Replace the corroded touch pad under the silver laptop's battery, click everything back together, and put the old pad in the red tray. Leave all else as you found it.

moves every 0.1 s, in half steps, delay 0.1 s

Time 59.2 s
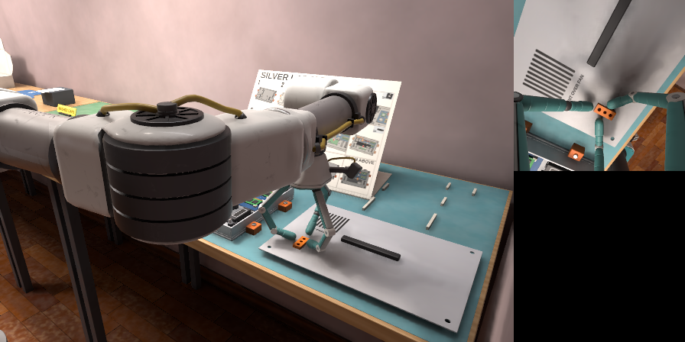C523 R522607400500600500439500420034t500477665i521512667m479512667e479533322

R496468501
Rt500498501m499501500
R498488501
hold
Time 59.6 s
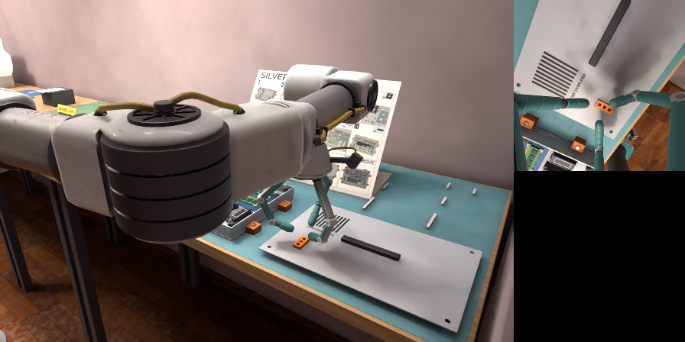C523 R522604401500600500439500420039t500474667i522513667m477513667e479532322

R498496499
hold
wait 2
R496488501t500494505i506503505m495503505
R492476502t500489520i510506520m490506520
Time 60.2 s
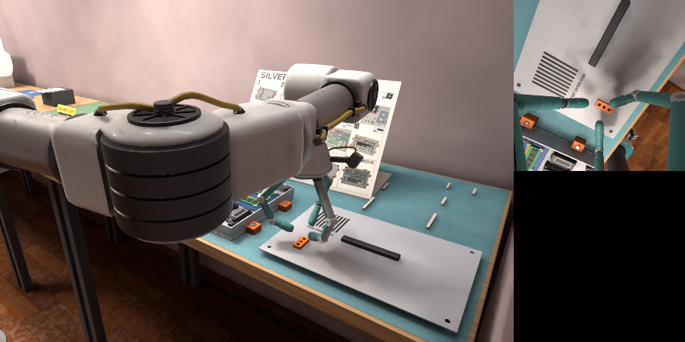C523 R522603400500600500439500420042t500472669i523514668m476514668e479532322

R486454508t500486530i513507530m488507530
R475438517t500488523i509505523m491505523
R456434530t500488511i512507512m489507512
R438442541t500490503
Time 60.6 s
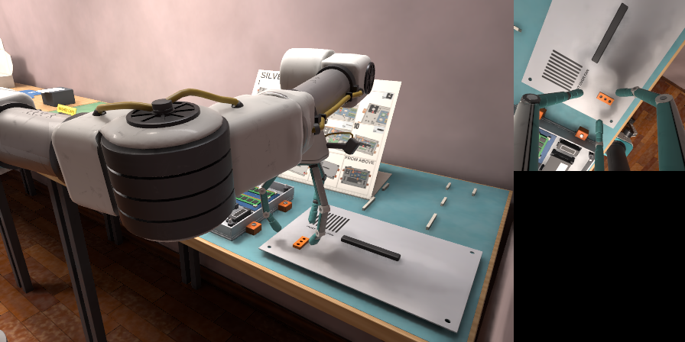C523 R518595403501600500439501420078t500454698i539522698m461523698e479532323

R419460554
R407478564m498501500
R398490570e520504538
R397496571e522500544
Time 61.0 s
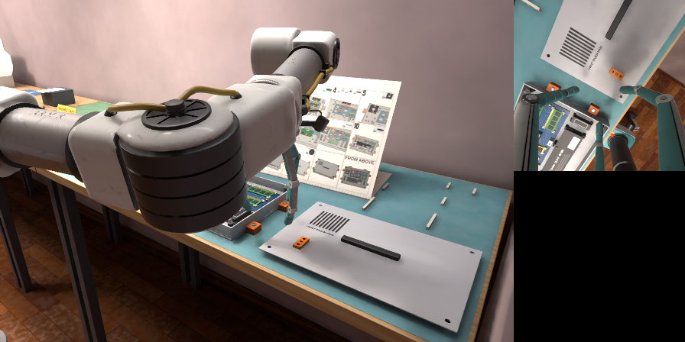C523 R504590413501600500439500420091t500448700i545526699m455526699e482533328

R395496571
R395498571
R395498571
R395498571
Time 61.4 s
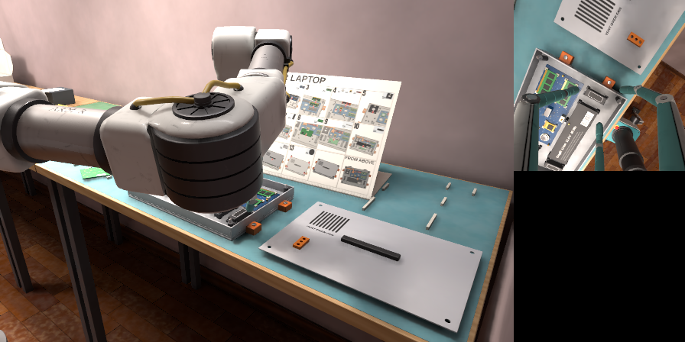C523 R486590426501600500439500420092t500448700i545526699m455526699e487534339

R397500571
R398504568
R409514561
R423526551
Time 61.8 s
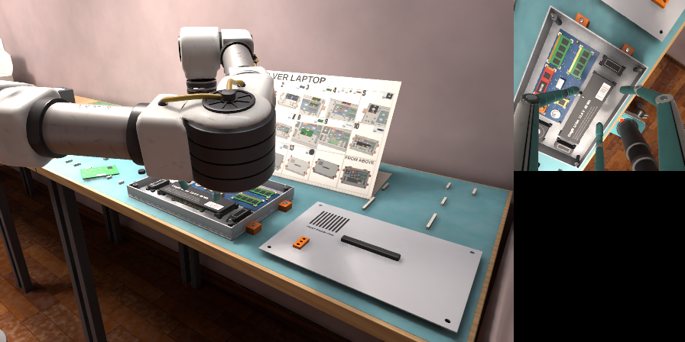C523 R469591438501600500439500420092t500448700i545526699m455526699e490536354

R443536536
R464540522
R480536511
R492530502
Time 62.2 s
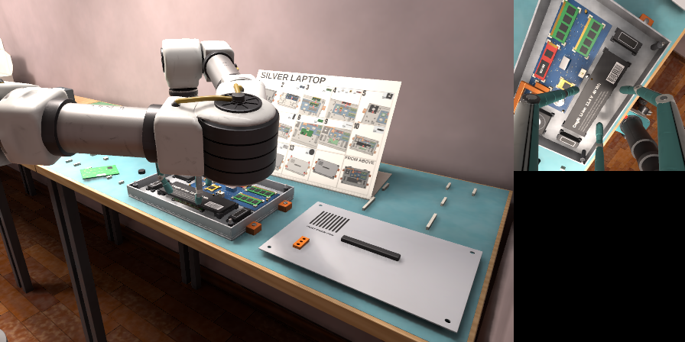C523 R461598443500600500439500420092t500448700i545526699m455526699e491539361

R496522501
R498514501
hold
hold
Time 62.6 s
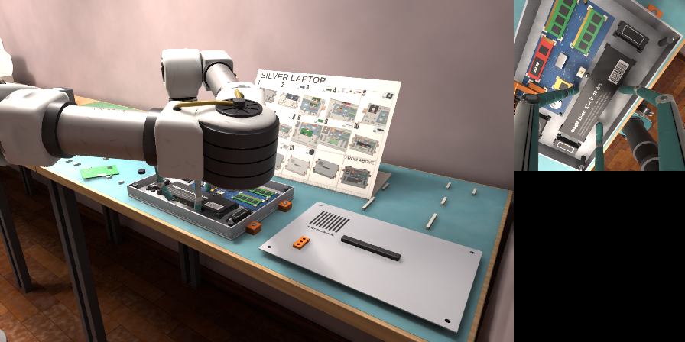C523 R461601443500600500439500420092t500448700i545526699m455526699e491540361

R498498499
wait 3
Rt500503500i497499500m502498500
Rt500508500i493496500m507495500
Rt500507497i497498499m503498499
Rt500505500i493496500m507496500
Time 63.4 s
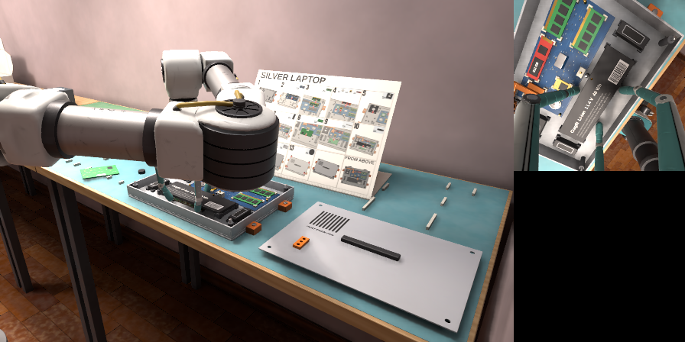C523 R461601443500600500439500420082t500453700i541524699m459523699e491540361

Rt500508499i490494499m511494499
Rt500512499i485491498m515492498
Rt500512499i489493498
Rt500519497i488490498m511490497
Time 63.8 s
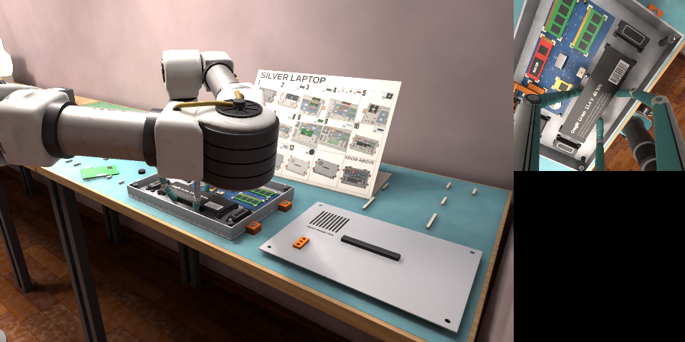C523 R461601443500600500439500420068t500455699i532521698m469521698e491540361

Rt500519497i491489499m508489498
Rt500517498i493489499m507488498
Ri494488499m506488498
hold
Rt500517497i495488498m505487498
hold
R498496501
R498492501i497488498m504487498
R498486501
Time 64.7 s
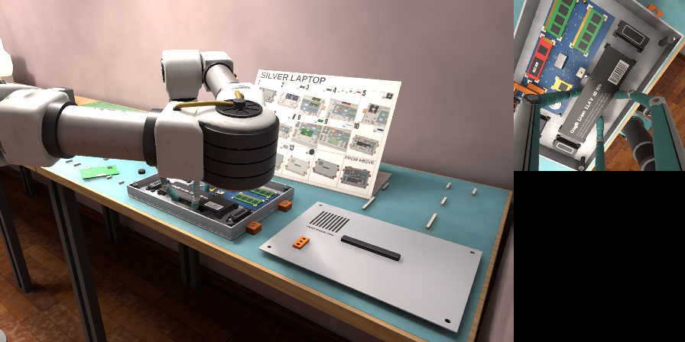C523 R461601443500600500440500420066t500454698i530520699m469520698e491540361

R496478499
R496472499i497487498m503487498
R496466499e501484496
R500462500
